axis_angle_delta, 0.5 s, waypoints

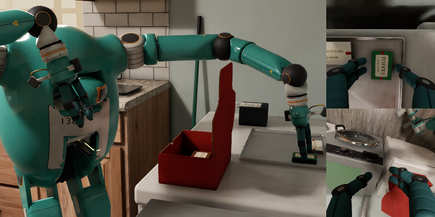R 399 -115 206, 24 26 -94, -80 59 -4, 37, tips 0 -28 145, 12 27 146, -12 27 146. L 559 531 32, 15 13 -98, 54 -84 -3, 62, tips 0 40 145, 12 -39 147, -12 -39 146. Base. Camera 1234 -485 435, -79 57 -23, 59 81 -1

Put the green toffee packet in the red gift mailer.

right gripper: 3.7; thumb: 0.0 0.0 0.0; index: 0.0 0.0 0.0; middle: 0.0 0.0 0.0
left position: 0.0 0.0 -1.5; gripper: 6.3; thumb: 0.0 0.0 0.0; index: 0.0 0.0 0.0; middle: 0.0 0.0 0.0
base: 0.0 0.0 0.0
